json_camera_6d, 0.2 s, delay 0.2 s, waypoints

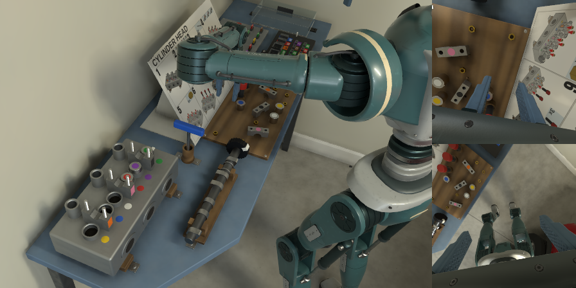R 404 -398 1158, -7 69 72, 88 -29 37, 110. L 33 -153 1310, -7 70 71, -92 -32 22, 41. Base. Camera 942, 7 -69 -72
{"right": {"position": [0.404, -0.398, 1.158], "rotation": [-0.466, -0.659, 0.590, 0.882, -0.290, 0.372], "gripper": 0.110}, "left": {"position": [0.033, -0.153, 1.310], "rotation": [-0.379, 0.642, -0.666, -0.923, -0.318, 0.218], "gripper": 0.041}, "base": [0.000, 0.000, 0.000]}

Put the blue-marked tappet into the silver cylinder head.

{"right": {"position": [0.404, -0.398, 1.158], "rotation": [-0.466, -0.659, 0.590, 0.881, -0.290, 0.373], "gripper": 0.110}, "left": {"position": [0.082, -0.172, 1.374], "rotation": [-0.376, 0.655, -0.656, -0.924, -0.322, 0.208], "gripper": 0.041}, "base": [0.000, 0.000, -0.001]}
